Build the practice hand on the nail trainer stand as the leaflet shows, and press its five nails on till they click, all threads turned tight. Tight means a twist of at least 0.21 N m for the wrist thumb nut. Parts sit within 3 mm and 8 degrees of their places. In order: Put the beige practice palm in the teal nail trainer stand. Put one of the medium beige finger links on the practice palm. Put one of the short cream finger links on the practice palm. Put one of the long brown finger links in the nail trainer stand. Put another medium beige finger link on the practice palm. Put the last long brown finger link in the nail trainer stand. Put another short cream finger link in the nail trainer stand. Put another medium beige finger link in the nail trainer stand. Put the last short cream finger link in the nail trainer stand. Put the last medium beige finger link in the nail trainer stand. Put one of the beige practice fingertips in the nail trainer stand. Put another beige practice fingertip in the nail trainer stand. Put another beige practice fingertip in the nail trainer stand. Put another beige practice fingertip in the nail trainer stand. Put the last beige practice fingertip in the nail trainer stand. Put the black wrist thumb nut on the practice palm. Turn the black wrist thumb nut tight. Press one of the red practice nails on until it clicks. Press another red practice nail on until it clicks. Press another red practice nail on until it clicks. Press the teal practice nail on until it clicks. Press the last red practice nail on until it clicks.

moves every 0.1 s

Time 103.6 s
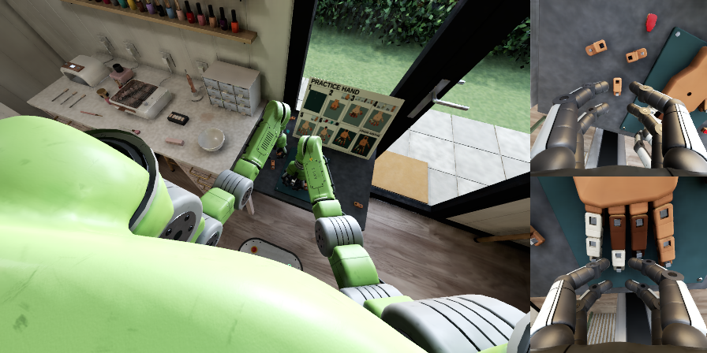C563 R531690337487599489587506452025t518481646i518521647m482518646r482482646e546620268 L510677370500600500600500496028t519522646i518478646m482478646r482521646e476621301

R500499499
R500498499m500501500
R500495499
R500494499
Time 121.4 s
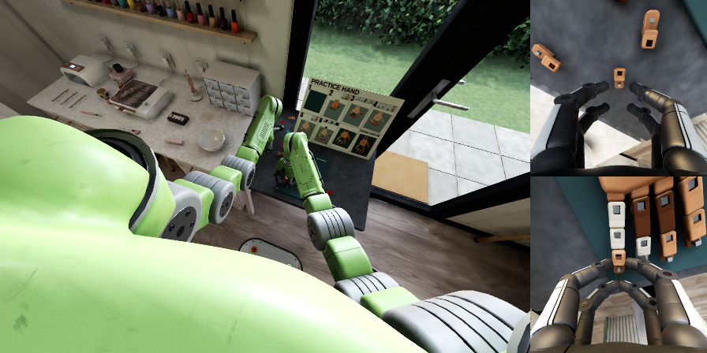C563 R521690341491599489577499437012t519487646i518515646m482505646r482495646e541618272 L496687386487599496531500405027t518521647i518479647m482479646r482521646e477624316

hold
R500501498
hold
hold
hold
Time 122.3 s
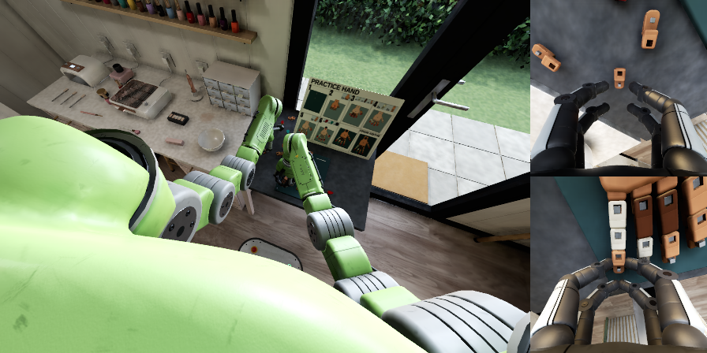C564 R521691340492599489577499437013t519486646i518515646m482506646r482494646e541619272 L496687386487599496531500405027t518521647i518479647m482479646r482521646e477624316

Rt500499500i500501500
Rt500499500i500502500m500501500r500499500
Rt500498500i500502500m500502500r500498500
Rt500495500i500505500m500506500r500494500
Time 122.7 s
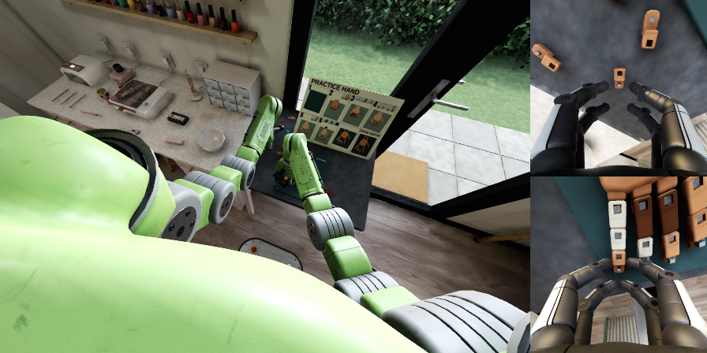C563 R521691341492599489577499437019t519484646i518518646m482508646r482492646e541619272 L496687386487599496531500405027t518521647i518479647m482479646r482521646e477624316

Rt500495500m500511500r500489500
Rt500497500i500502500
Rt500501500
Ri500498500m500503500r500497500
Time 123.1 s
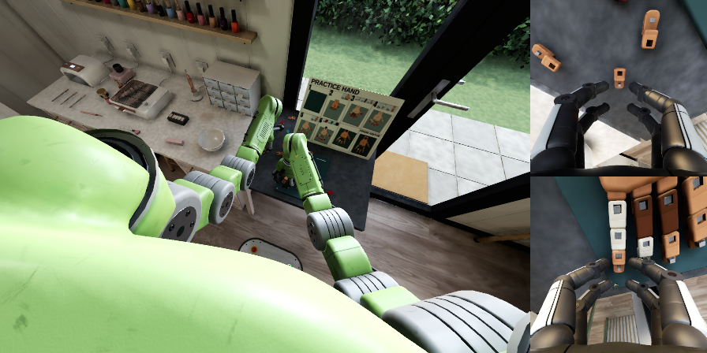C564 R521691341492599489577499437025t518481646i518521647m482518647r482482647e541619272 L496687386487599496531500405027t518521647i518479647m482479646r482521646e477624316

Rt500501500
R500498498
R500496498
R500494499
hold
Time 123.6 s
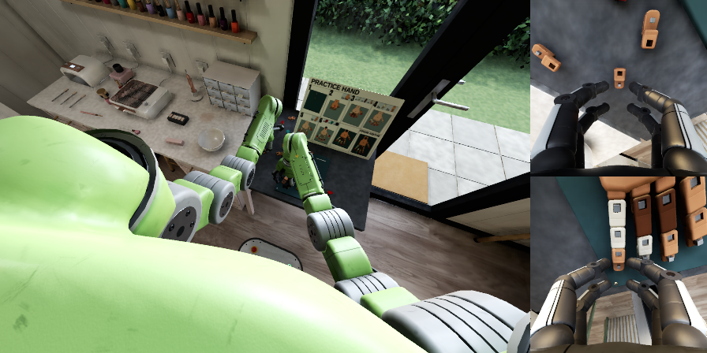C563 R521690340491599489577499437022t518481646i518520646m482519647r482481646e541618272 L496687386487599496531500405027t518521647i518479647m482479646r482521646e477624316

hold
R501499499
hold
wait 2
R502494498 L500504499e501506502
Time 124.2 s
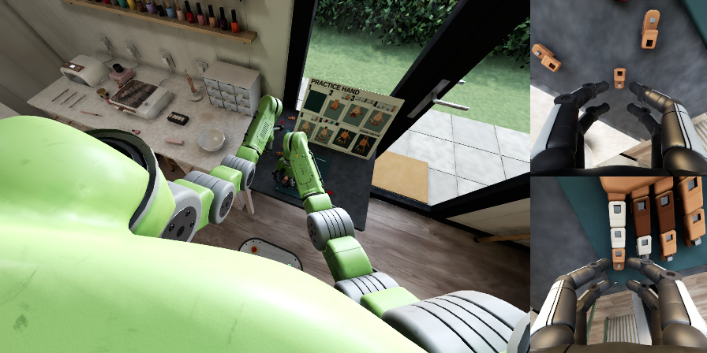C564 R521689340492599489577499437022t518481646i518520646m482519647r482481646e541618272 L496687386487599496531500405027t518521647i518479647m482479646r482521646e477624316

R503489498e501495499 L500506498
R504486497e501493501 L500504497e500506500
R504485498
R503492497
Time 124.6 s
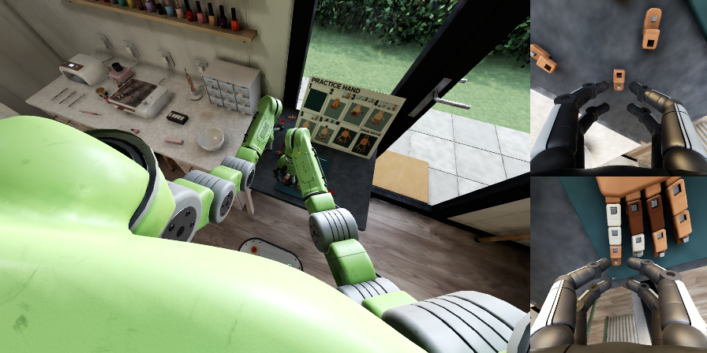C564 R522683340491599489577500437022t518481646i518520646m482519647r482481646e542615271 L496687386487599496531500405027t518521647i518479647m482479646r482521646e477625316

L500498499
hold
hold
L500505500500504500500
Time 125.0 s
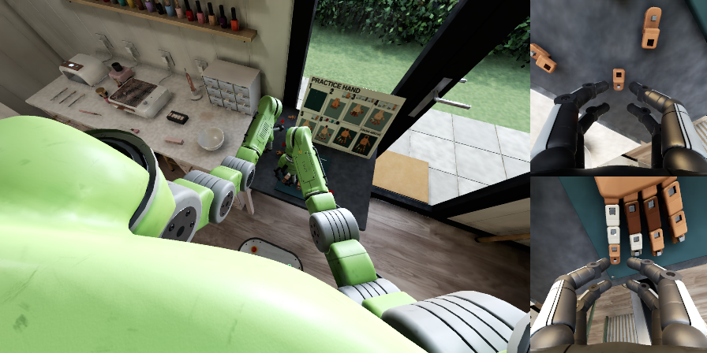C564 R523682340492599489577499437022t518481646i518520646m482519647r482481646e542615271 L496687386487599496531500405027t518521647i518479647m482479646r482521646e477625316

R500499499 L500511500500508500500t500496500i500503500m500502500r500498500
L500512499500507500500t500494500i500505500m500504500r500495500
L500508499t500494500i500505500m500504500
L500503499t500494500i500506500m500504500r500495500
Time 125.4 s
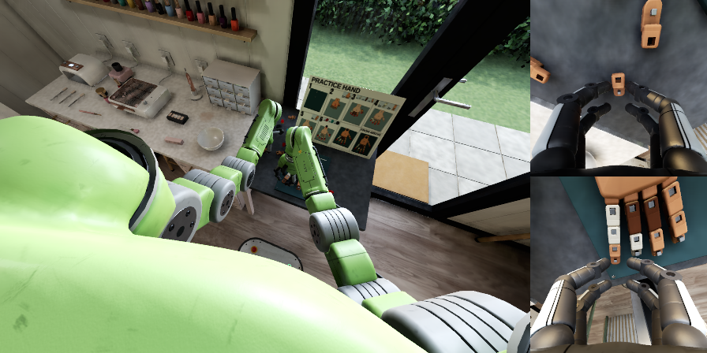C564 R523682340492599489577499437022t518481646i518520646m482519647r482481646e542614271 L496691386487599496523500403018t518516647i518483647m482482646r482518646e477625316

Lt500494500i500506500m500504500r500495500
L500500498t500500499i500501499m500504500r500495500
Lm500504500r500495500
Li500501499m500504500r500495500
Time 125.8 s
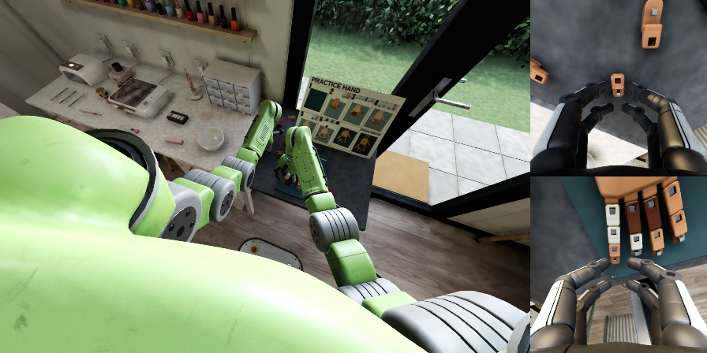C563 R523682340492599489577499437022t518481646i518520646m482519647r482481646e542615271 L496692386487599497523500403016t518515647i518483647m482486646r482512647e477625316

Lm500505500r500495500
Lm500505500r500495500
Lt500501500m500505500r500495500
Lm500505500
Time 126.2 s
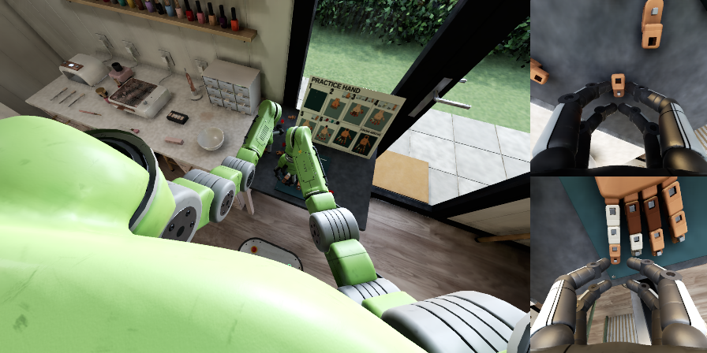C563 R523682340492599489577499437022t518481646i518520646m482519647r482481646e542614271 L496692386487599497523500403017t518516646i518483647m482491647r482507647e477625316

Lt500499500m500501500r500499500
Lt500491497i500513495m500512494r500488494
Lt500482492i500525488m500523486r500476485
Rm500501500 Lt500478489i500532483m500530480r500469479
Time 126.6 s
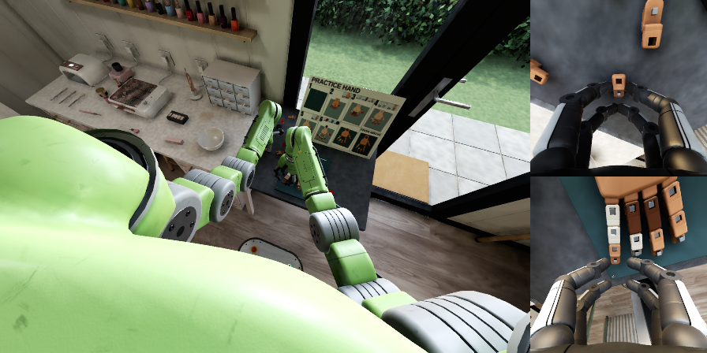C564 R523682340492599489577499437022t518481646i518520646m482519647r482481646e542614271 L496692386487599497523500403013t518514646i518486646m482494645r482504646e477625316

Rt500492503i500508502m500508502r500492502 Li500530484m500529482
Rt500474506i500525505m500526505r500474505 Lr500471481
Rt500457503i500543503m500543503r500457503
Rt500459498i500545498m500545498r500455498
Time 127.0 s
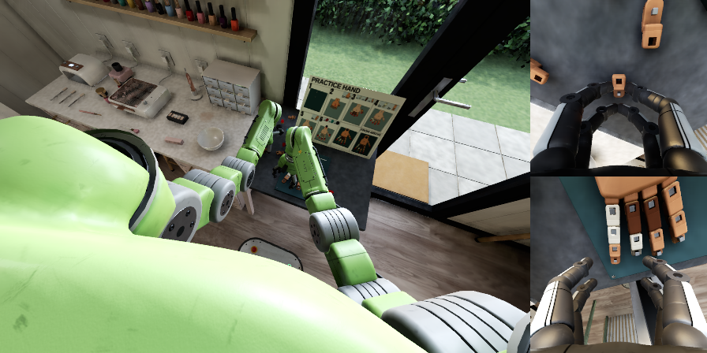C563 R523682340492599489577499437089t519446652i518552652m482552652r482448652e542614271 L496692386487599497523500403012t518514646i518486646m482494645r482504645e477625316

Rt500471495i500531495m500531495r500469495
Rt500486496 Lr500472481
Lm500527482r500473481
Lm500526482
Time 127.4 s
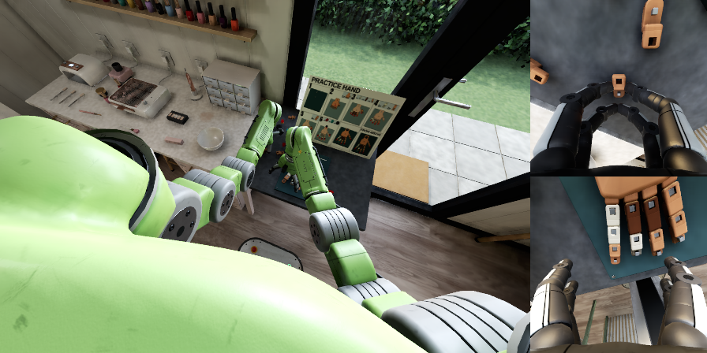C563 R523682340492599489577499437126t519426647i518574647m482574647r482427647e542614271 L496692386487599497523500403012t518514646i518486646m482494645r482504645e477625316

R502499498t500504500i500498500m500498500r500502500 L500497499m500527482
R513498495501500499500t500506500i500496501m500496501r500504501 L501486499500502500500r500472482
R526496491t500512502i500486504m500486504r500514504 L503476498500507500500m500527483
R540495486502500499500t500502499i500497499m500497499r500503499 L511474495501521500500m500526483r500473482
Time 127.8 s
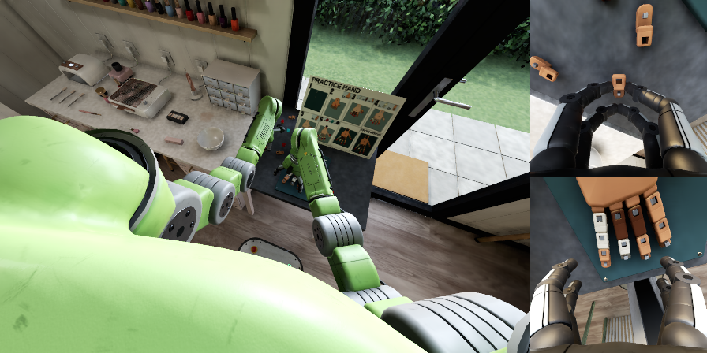C564 R530681338492599490577499437114t519435648i518566649m482566649r482434649e544615268 L497686386487599498516500401012t518514646i518486646m482494645r482504645e477625315

R551494483502500498500t500504499i500497498m500497498r500503498 L519481491500536501500m500528483r500472482
R559493480502500498500t500499498i500496497m500496497r500504497 L525489490500548501500
R564492479502500498500t500503500i500497499m500497499r500503499 L529495490500554500500
R567492478502500497500t500508500i500496500m500496500r500504500 L531498489500556500500
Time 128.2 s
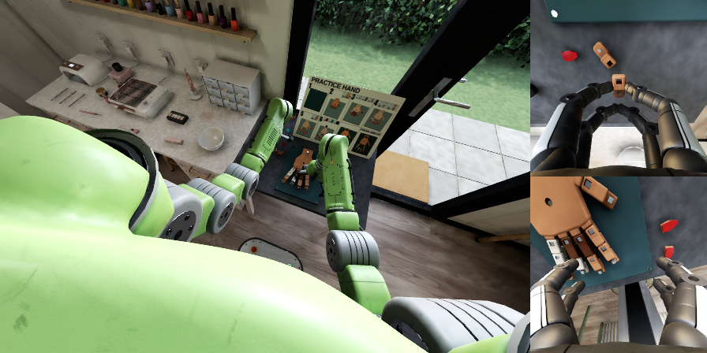C563 R554678330494600494577501436109t519437647i518562647m482562647r482438647e550616258 L507682383488599507450500414012t518514646i518486646m482494645r482504645e479627310

R567492478502500497500t500506500i500493500m500493500r500507500 L532498488500556500500
R567492478502500497500t500509500i500490500m500490500r500510500 L532499487500557500500
R566492479502500497500t500501501i500494501m500494501r500506501 L533499486500557500500
R565492479502500497500t500510501i500483501m500483501r500517501 L534499484500556500500
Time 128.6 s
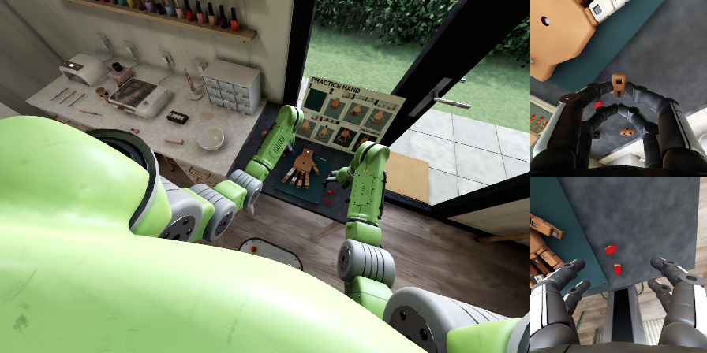C563 R581675322497600498577501436092t519445647i518553647m482553647r482447647e556615251 L521681378497599514403500477012t518514646i518486646m482494645r482504645e482629305

R563493480502500497500t500499500i500497500m500497500r500503500 L534499483499556500500
R556494482t500504499i500494499m500494499r500506499 L534499482499557500500
R546496485501500498500t500506499i500497497m500497497r500503497 L534498481500557499500
R532501490t500511497i500491492m500491491r500507494 L533499479500556499500
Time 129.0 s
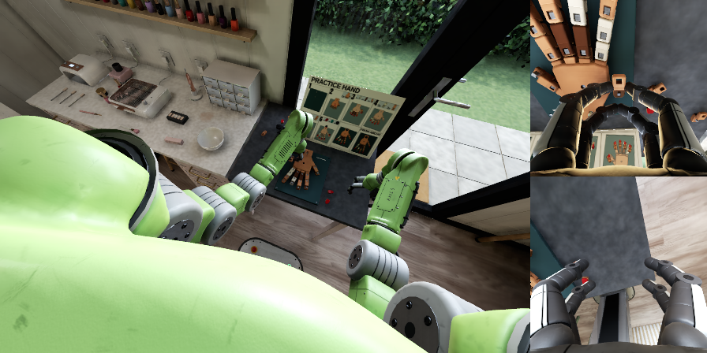C563 R602673315499600500577501436075t519452646i518543646m482543646r482457646e561614250 L535681371507599512416500554012t518514646i518486646m482494645r482504645e484629302

R520505493500500498500t500511493i500494493m500494493r500506493 L532498478500556499500
R509504496t500509490i500496493m500496493r500505493 L531498477499557500500
Rt500506492i500494491m500494491r500506491 L530499475499557500500
Rt500509490i500496493m500496493 L528498475499557499500
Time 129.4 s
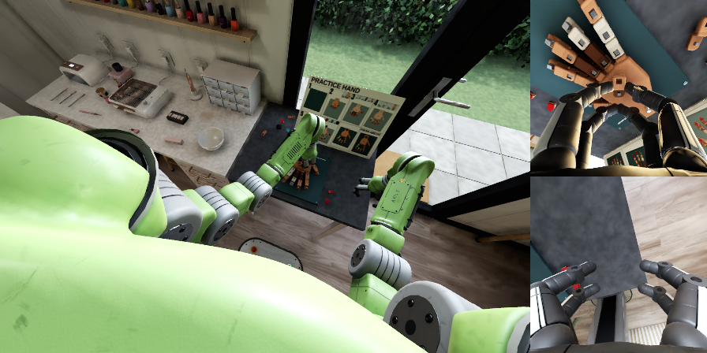C563 R606675314500600500577500436054t518464636i518534635m482534634r482465635e563614250 L549681361513599502480501598012t518514646i518486646m482494645r482504645e489627302

Rt500508493i500494494m500494494r500506493 L526498475500556499500
Rt500506496i500496497m500496497r500509496 L525498476500556499500
Rt500504499i500493498m500493498r500506498 L524499476500556500500
Rt500504500m500490500r500505500 L522499477500556500500
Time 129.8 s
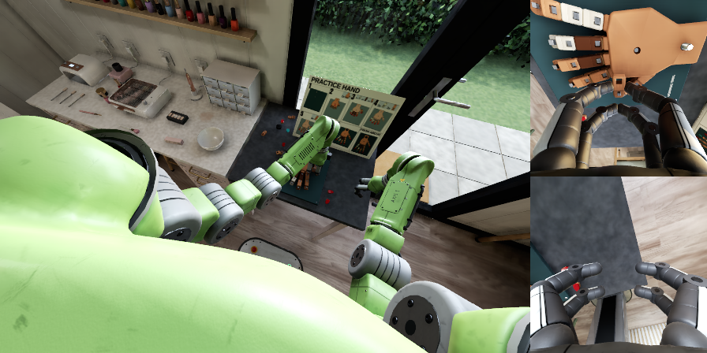C563 R606675314500600500577500436039t518473630i518528630m482528630r482473631e563614250 L559681350510599492557501582012t518514646i518486646m482494645r482504645e495622303

Rt500505500i500495500m500495500r500505500 L521499478500553500500
Rt500505500i500495500m500495500r500505500 L517501482500547499500
Rt500504500i500495500m500497500r500504500 L513505486500538499500
Rt500502500i500496500r500503500 L507510491500525500500
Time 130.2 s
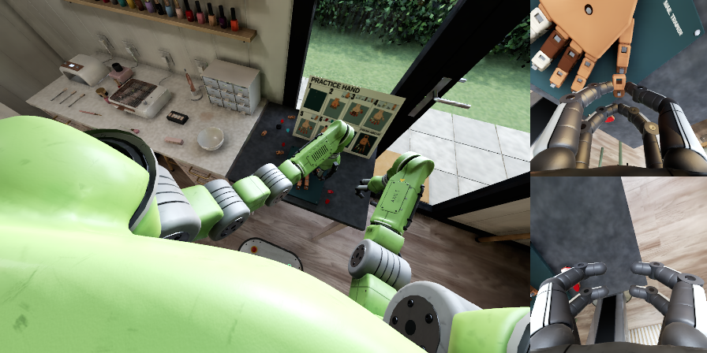C563 R606675314500600500577500436028t519478630i518522630m482522630r482478631e563614250 L566682344503599487594501534012t518514646i518486646m482494645r482504645e503617303

Rt500498500i500499500 L503513495500512500500
Rt500502498i500493497m500493497r500507497 L500510498500504499500
Rt500501500i500499500m500499500r500501500
Rt500502499i500496499m500497499r500503499
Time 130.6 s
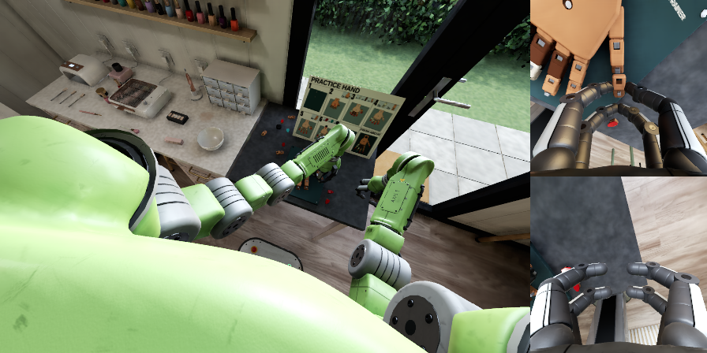C563 R606675314500600500577500436023t518479630i518518629m482518629r482482629e563614250 L566686343503599487596501528012t518514646i518486646m482494645r482504645e504617303

Rt500500501i500502501m500503501r500497501
Ri500502501
hold
R498499500m500501501 L498499500
L497499500
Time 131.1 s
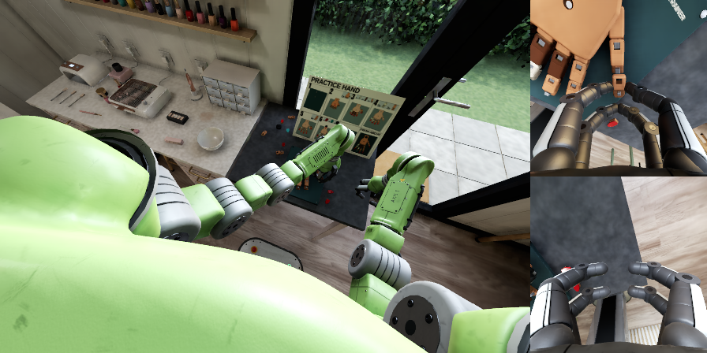C563 R606675314500600500577500436025t518479630i518520630m482520630r482480630e563614250 L566686343503599487596501528012t518514646i518486646m482494645r482504645e504617303

hold
hold
hold
L498502501500498499500
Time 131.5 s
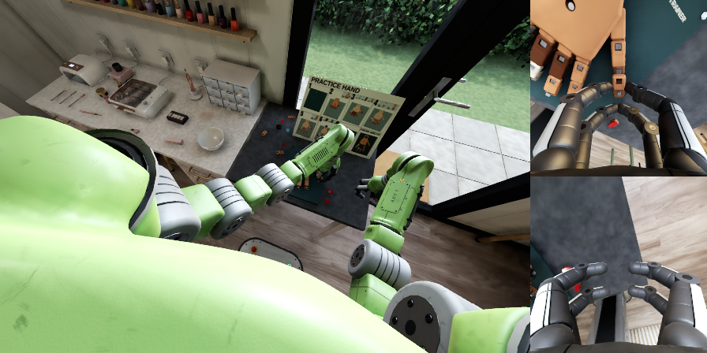C563 R606675314500600500577500436025t518479630i518520630m482520631r482480630e563614250 L566686343503599487596501528012t518514646i518486646m482494645r482504645e504617303

L498504502501497499500
L498504502
L498503501501499499500
L498502501
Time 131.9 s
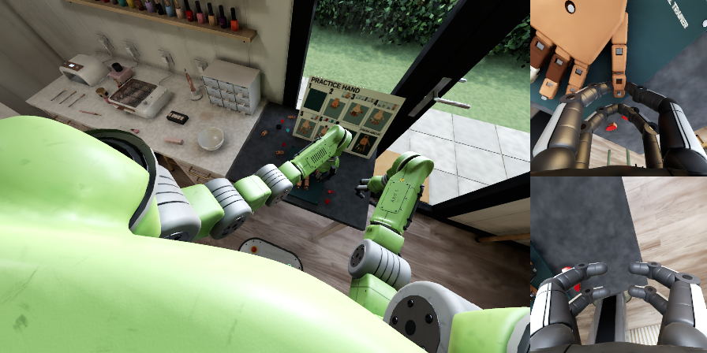C563 R606675314500600500577500436025t518479630i518520630m482520631r482480630e563614250 L566688344505599488595499531012t518514646i518486646m482494645r482504645e503618303

L498501501
L498500501
L497500500
L498501499
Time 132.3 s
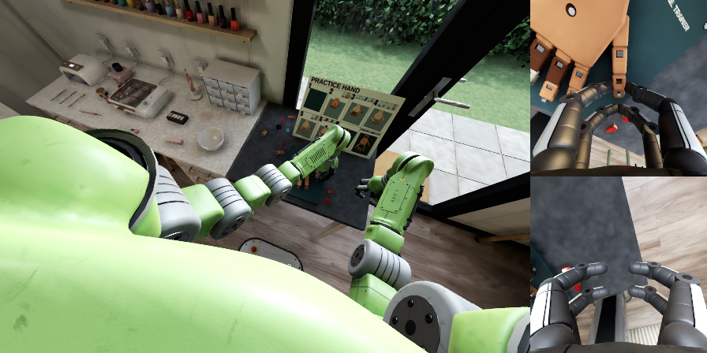C563 R606675314500600500577500436025t518479630i518520630m482520631r482480630e563614250 L565688345505599488595499531012t518514646i518486646m482494645r482504645e503618303

hold
hold
hold
L499501499
L499502499501501500500t500484492i500523489m500522488r500478487
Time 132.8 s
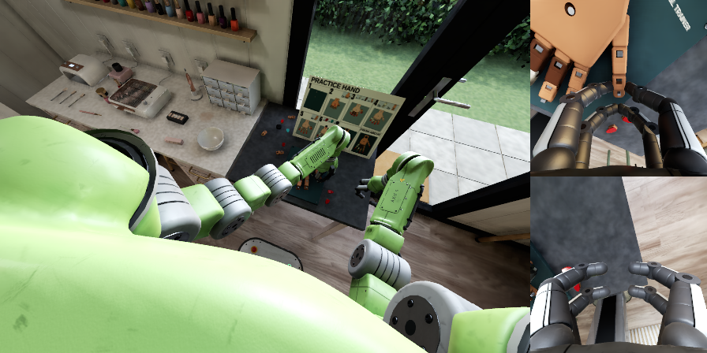C563 R606675314500600500577500436025t519479630i518520630m482520631r482480630e563614250 L565689345505599488595499531012t518514646i518486646m482494645r482504645e503618303

L499502499t500494498i500508498m500508497r500492497
Lt500501500i500499500m500499500r500501500
Lt500501500
Lt500502499i500499499m500499499r500501499
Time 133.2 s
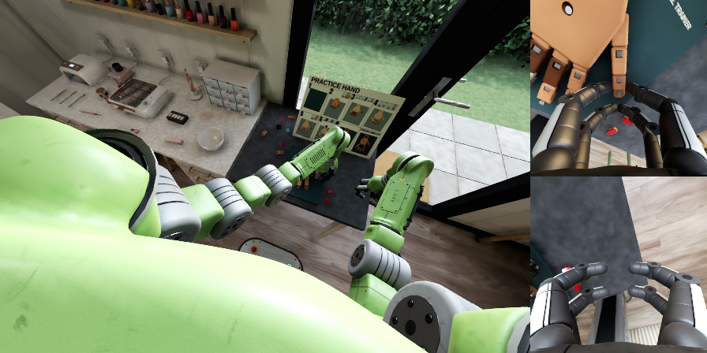C563 R606675314500600500577500436025t519479630i518520630m482520631r482480630e563614250 L565689345505599489595499530017t518517646i518484646m482492645r482506645e503618303

Lt500502500i500498500m500498500r500502500
Lt500504500i500497500m500497500r500503500
Lt500503500i500497500
Lt500501500i500498500m500492500r500508500
Lt500499501m500492501r500510501
hold
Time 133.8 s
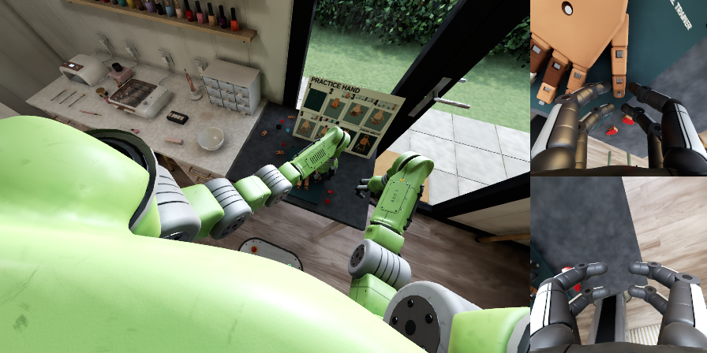C563 R606675314500600500577500436025t518479630i518520630m482520631r482480630e563614250 L565689345505599489595499530023t518519646i518481646m482485646r482514646e503618303

L499498500i500500501r500505501
L499497500
L499495499m500499500
L499494499r500501500
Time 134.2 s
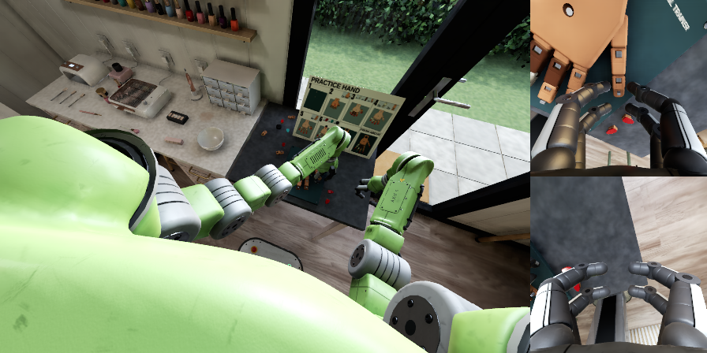C563 R606675314500600500577500436025t518479630i518520630m482520631r482480630e563614250 L565689345505599489595499530022t518519647i518481647m482482646r482518647e503618303

Lt500501500
hold
hold
L498488499
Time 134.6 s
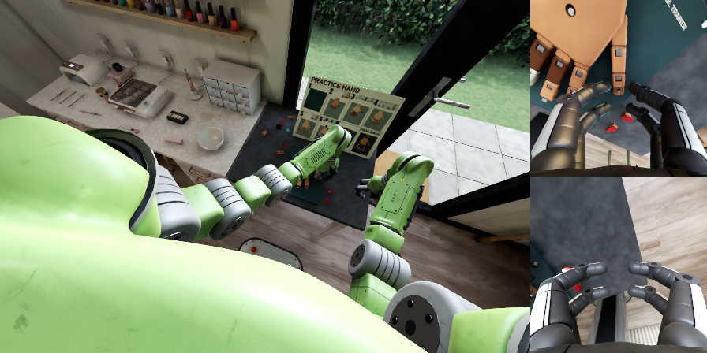C563 R606675314500600500577500436025t518479630i518520630m482520631r482480630e563614250 L565688345505599489595499530023t518519647i518481647m482481646r482519647e503618303

L497477496
R498499499 L494470488
L490471478
L489474473499500500500
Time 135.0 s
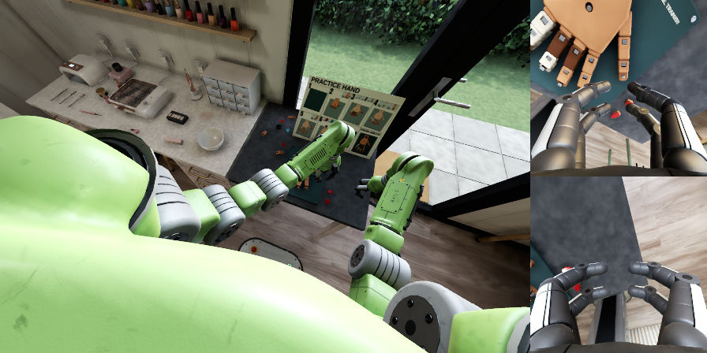C563 R605675314500600500577500436025t518479630i518520630m482520631r482480630e563614250 L563677340505599490595498530023t518520647i518481647m482481646r482519647e499620299

L489478473
L490484478
L493489484
L496495492
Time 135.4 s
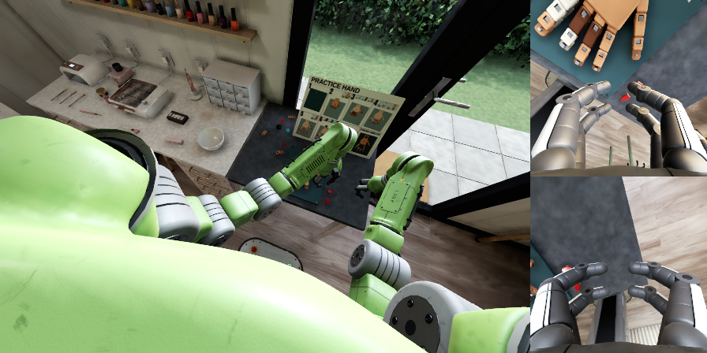C563 R606675314500600500577500436025t518479630i518520630m482520631r482480630e563614250 L560670332506599489595498530023t518520647i518481647m482481646r482519647e495622294

L498498497
hold
hold
hold
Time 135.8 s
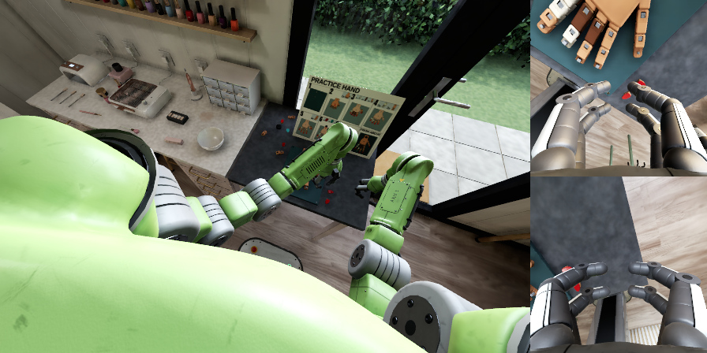C563 R605675314500600500577500436025t518479630i518520630m482520631r482480630e563614250 L560670331505599488595499530023t518520647i518481647m482481646r482519647e495622293

B505500500
B513500500
B524499500
R500501503500500500500 B533499500
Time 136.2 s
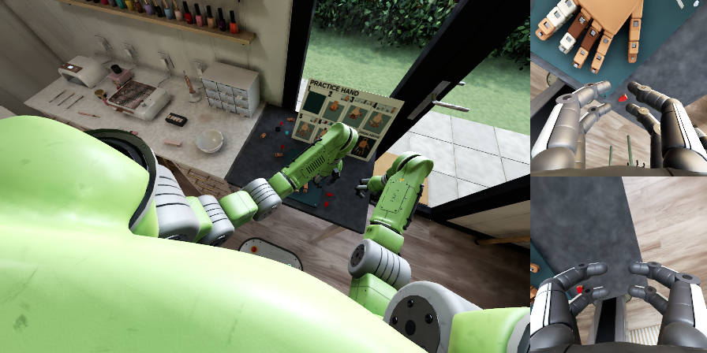C563 R606674315501600500577500436025t518479630i518520630m482520631r482480630e563614251 L560670332505599489595498530023t518520647i518481647m482481646r482519647e495622294

B542499501
B548499501
B553498500
B556498500
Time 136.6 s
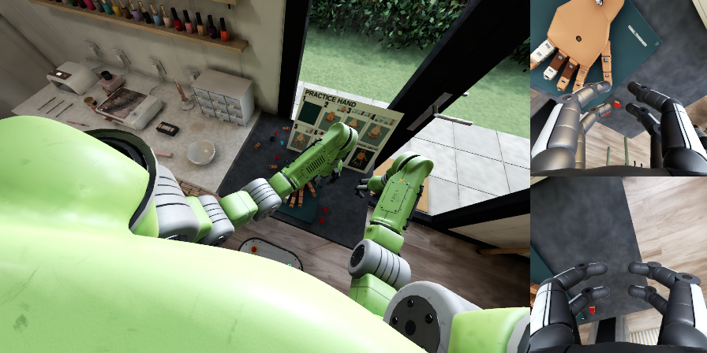C563 R606675315500600500577500436025t518479630i518520630m482520631r482480630e562614247 L560670331505599488595499530023t518520647i518481647m482481646r482519647e494622291

B557499500
B555499501
R499499499 B552499501
B547499501
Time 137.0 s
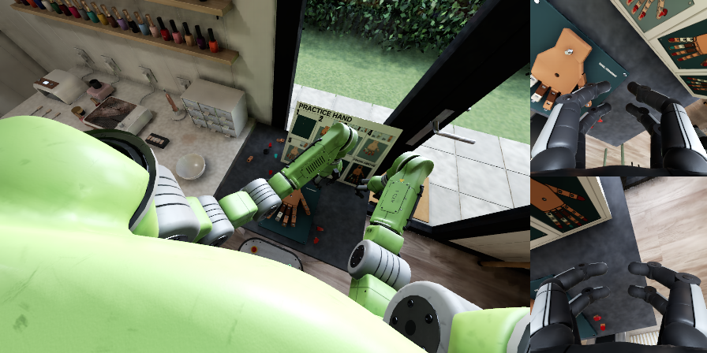C564 R605675314500600500577500436025t518479630i518520630m482520631r482480630e561614247 L560670331505599488595499530023t518520647i518481647m482481646r482519647e494622290

B541499500
B532499500
B523499500
B512500500
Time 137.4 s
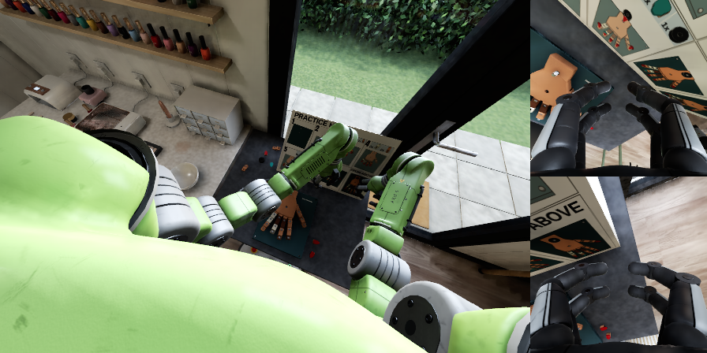C564 R605675313500600500577500436025t519479630i518520630m482520631r482480630e561614247 L559670330505599488595499530023t518520647i518481647m482481646r482519647e494622291

hold
hold
hold
L499500500
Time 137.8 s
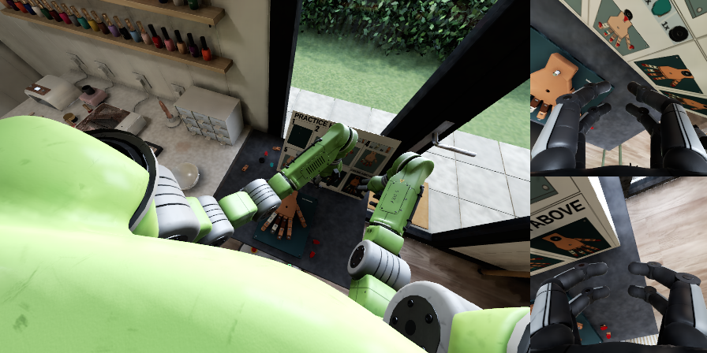C563 R606674314500600500577500436025t518479630i518520630m482520631r482480630e563614250 L560670331505599489595499530023t518520647i518481647m482481646r482519647e495622294

hold
hold
hold
hold
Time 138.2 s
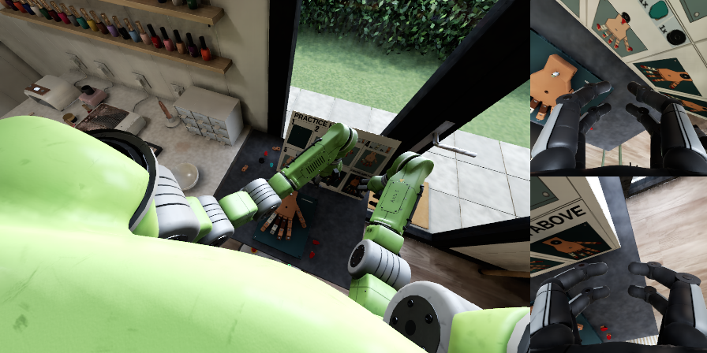C563 R605675314500600500577500436025t519479630i518520630m482520631r482480630e562614249 L560670331505599488595499530023t518520647i518481647m482481646r482519647e495622293

hold
R499501499 L499501499
R499508500e501509502 L499508500e501508501
R499516500e501517501 L499516500e501516501
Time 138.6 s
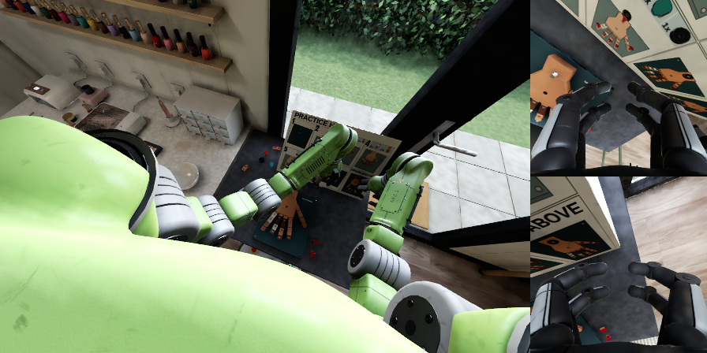C563 R606675315500600500577500436025t518479630i518520630m482520631r482480630e563614250 L560671331505599488595499530023t518520647i518481647m482481646r482519647e495621294

R499520500e500521501 L499520500e500521501
R499515500e500516501 L499515500e501517501
R499507499e500509501 L499507499
L499501499
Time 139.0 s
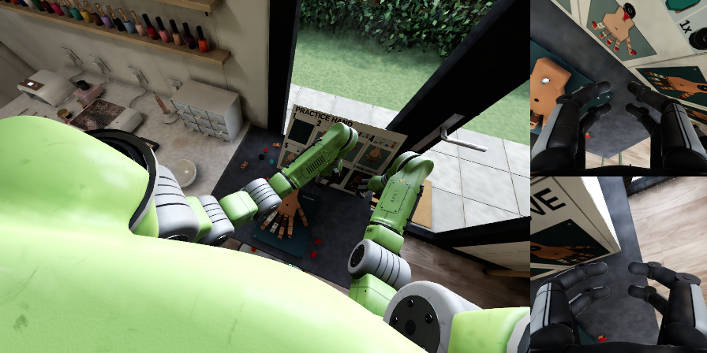C563 R605675314500600500577500436025t518479630i518520630m482520631r482480630e563614250 L560670331505599488595499530023t518520647i518481647m482481646r482519647e495622293

hold
hold
hold
L492499502500489500500t500502500i500498500m500497500r500502500
